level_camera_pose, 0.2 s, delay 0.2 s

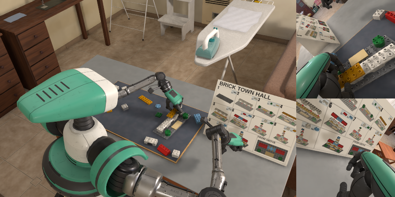R 287 1046 851, 0 100 0, 88 0 48, 19, tips 17 23 106, 17 70 108, 6 43 74, -10 40 66, -21 39 60. L 59 1098 1180, -1 100 -1, -76 0 65, 16, tips 18 -25 107, 17 -67 108, 6 -45 63, -10 -43 56, -22 -42 51. Base. Camera 1148, -5 64 77, 100 8 0
R572761463500600500588500548019t500500500i500500500m500500500r500500500l500500500 L515775545499600499424500565016t500500500i500500500m500500500r500500500l500500500 B500500500

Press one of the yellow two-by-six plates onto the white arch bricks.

Rt500499500i500501500m500500501 L516777544493600495426498567000t500494497i501506498r500501500l501501500
